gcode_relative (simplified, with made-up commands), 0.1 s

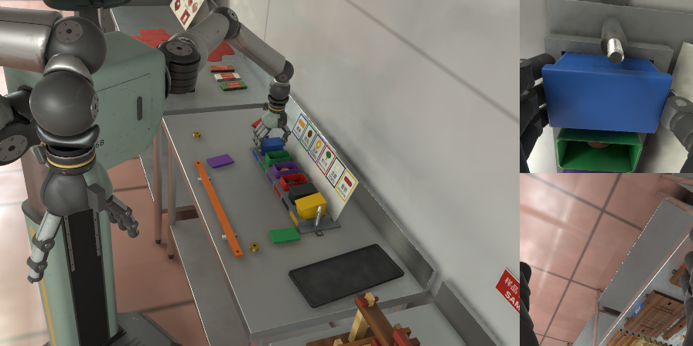R 456 -310 549, 0 0 -100, 0 100 0, 126, tips 0 -75 145, 23 74 147, 0 74 147, -23 74 147. L 37 766 60, -1 0 -100, 48 87 0, 81, tips 0 50 145, 23 -49 146, 0 -49 147, -23 -49 147. Base. Camera 961 -611 1101, -47 67 -58, 77 63 11

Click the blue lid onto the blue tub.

T2 G91 G1 X0.0 Y0.0 Z0.0 A0.0 B0.0 C0.0 S80.8
T2 M100 (thumb) 0.0 4.5 0.0
T2 M100 (index) 0.0 -2.4 0.5
T2 M100 (middle) 0.0 -2.9 0.0
T2 M100 (ring) 0.0 -2.6 0.0
